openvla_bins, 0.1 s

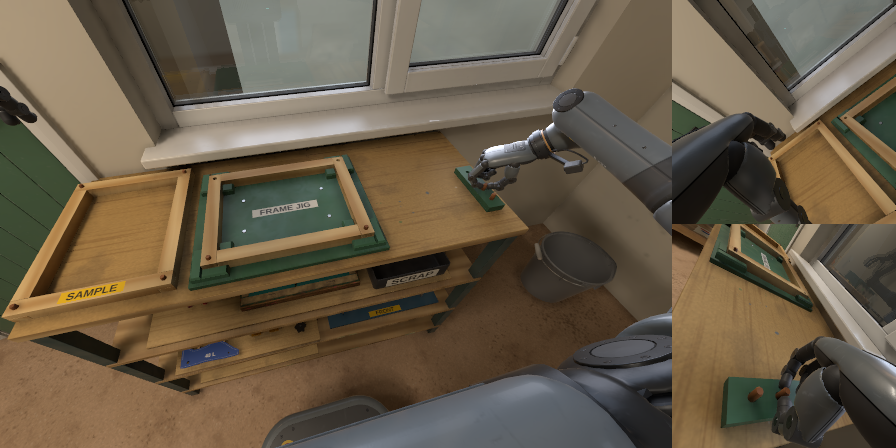R 383 -96 688, -5 62 78, -93 -30 19, 1, tips 17 34 108, 25 57 109, 6 44 75, -13 40 67. L -428 -107 327, 0 64 77, 24 74 -62, 96, tips 17 13 122, 29 -106 123, 6 -107 125, -18 -107 121. Base. Head -14 50. Camera 487, 0 -64 -77

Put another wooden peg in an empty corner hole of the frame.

128 128 128 128 128 128 1 128 128 128 129 130 128 128 128 128 128 128 128 128 128 128 128 128 128 255 128 128 128 128 128 128 128 128 128 128 128 128 128 128 128 128 128
